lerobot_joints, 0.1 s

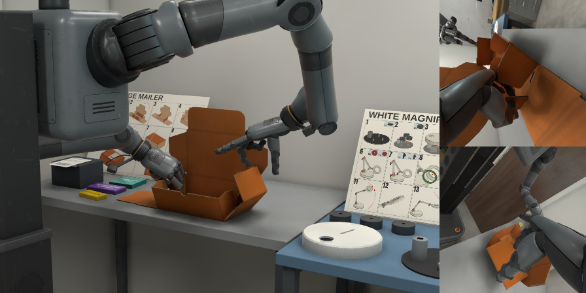R joints 100 67 -141 91 3 60 28, 495 -188 155, 11 30 -95, -54 82 20, 93, tips 17 -6 124, 33 143 96, 6 64 126, -13 40 67. L joints 2 34 -31 115 40 -45 -66, 528 108 35, 63 1 -78, -3 100 -2, 0, tips 17 -38 107, 24 -52 109, 6 -45 63, -14 -43 57. Torso joints 750. Base. Camera -765 -1060 494, 77 60 -19, 62 -79 1
{"right_j1.pos": 100.5, "right_j2.pos": 67.2, "right_j3.pos": -141.2, "right_j4.pos": 91.4, "right_j5.pos": 3.4, "right_j6.pos": 60.0, "right_j7.pos": 27.7, "right_grip.pos": 97, "right_thumb_x.pos": 17.4, "right_thumb_y.pos": -5.7, "right_thumb_z.pos": 124.0, "right_index_x.pos": 33.4, "right_index_y.pos": 143.1, "right_index_z.pos": 96.4, "right_middle_x.pos": 5.6, "right_middle_y.pos": 64.2, "right_middle_z.pos": 126.4, "right_ring_x.pos": -13.1, "right_ring_y.pos": 40.4, "right_ring_z.pos": 66.6, "left_j1.pos": 1.8, "left_j2.pos": 33.7, "left_j3.pos": -31.3, "left_j4.pos": 114.5, "left_j5.pos": 40.1, "left_j6.pos": -44.9, "left_j7.pos": -65.8, "left_grip.pos": 0, "left_thumb_x.pos": 17.2, "left_thumb_y.pos": -38.3, "left_thumb_z.pos": 107.0, "left_index_x.pos": 24.4, "left_index_y.pos": -52.4, "left_index_z.pos": 108.7, "left_middle_x.pos": 5.6, "left_middle_y.pos": -45.2, "left_middle_z.pos": 62.7, "left_ring_x.pos": -13.6, "left_ring_y.pos": -43.1, "left_ring_z.pos": 56.5, "t1.pos": 750.3, "forward.pos": 0.0, "left.pos": 0.0, "turn_left.pos": 0.0}

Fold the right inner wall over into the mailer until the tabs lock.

{"right_j1.pos": 90.4, "right_j2.pos": 65.3, "right_j3.pos": -134.3, "right_j4.pos": 84.6, "right_j5.pos": 1.9, "right_j6.pos": 63.5, "right_j7.pos": 26.0, "right_grip.pos": 98, "right_thumb_x.pos": 17.5, "right_thumb_y.pos": -6.1, "right_thumb_z.pos": 123.9, "right_index_x.pos": 33.4, "right_index_y.pos": 146.1, "right_index_z.pos": 93.0, "right_middle_x.pos": 5.6, "right_middle_y.pos": 64.4, "right_middle_z.pos": 126.4, "right_ring_x.pos": -13.1, "right_ring_y.pos": 40.4, "right_ring_z.pos": 66.7, "left_j1.pos": 2.1, "left_j2.pos": 33.4, "left_j3.pos": -31.7, "left_j4.pos": 113.0, "left_j5.pos": 40.4, "left_j6.pos": -44.2, "left_j7.pos": -66.4, "left_grip.pos": 0, "left_thumb_x.pos": 24.0, "left_thumb_y.pos": -56.3, "left_thumb_z.pos": 95.9, "left_index_x.pos": 23.4, "left_index_y.pos": -38.2, "left_index_z.pos": 97.6, "left_middle_x.pos": 5.6, "left_middle_y.pos": -44.8, "left_middle_z.pos": 64.0, "left_ring_x.pos": -13.5, "left_ring_y.pos": -43.2, "left_ring_z.pos": 56.5, "t1.pos": 750.5, "forward.pos": 0.0, "left.pos": 0.0, "turn_left.pos": 0.0}
